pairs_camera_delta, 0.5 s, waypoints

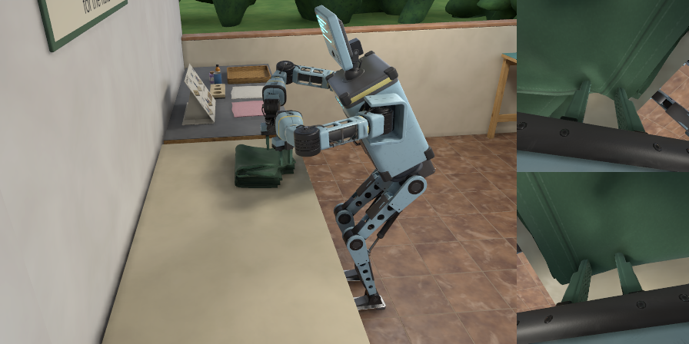R 70 -121 2202, 3 89 46, -100 5 -4, 35. L 121 -46 2053, 3 89 46, 92 -20 34, 35. Base. Camera 1764, -3 -89 -46

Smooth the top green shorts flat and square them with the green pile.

R: position x=-19 y=-33 z=-17 rotation rx=+0.2 ry=-0.3 rz=-0.4 grip=+6 | L: position x=-19 y=-30 z=-22 rotation rx=-0.3 ry=+0.3 rz=-0.3 grip=+6 | base forward=+0 left=+0 turn_left=+0.0
